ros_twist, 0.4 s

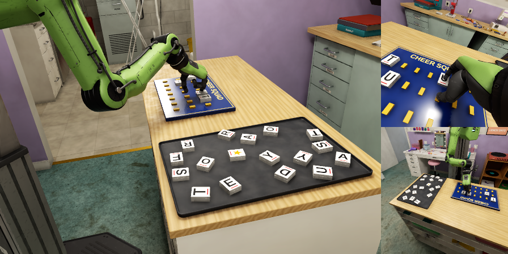R 509 -264 927, 20 27 -94, 68 -73 -6, 26, tips 15 18 124, 16 75 125, 6 43 74, -10 41 66. Base. Camera -370 -844 1344, 72 50 -48, 54 -84 -7

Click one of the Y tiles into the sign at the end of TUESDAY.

twist: {linear: {x: 0.005, y: -0.002, z: 0.050}, angular: {x: -0.01, y: -0.02, z: -0.01}}
gripper: {position: 0.026}
thumb: {thumb_x: 0.000, thumb_y: 0.000, thumb_z: 0.000}
index: {index_x: -0.003, index_y: 0.000, index_z: 0.001}
middle: {middle_x: 0.000, middle_y: 0.000, middle_z: 0.000}
ring: {ring_x: 0.000, ring_y: 0.000, ring_z: 0.000}
cmd_vel: {linear: {x: 0.000, y: 0.000}, angular: {z: 0.000}}
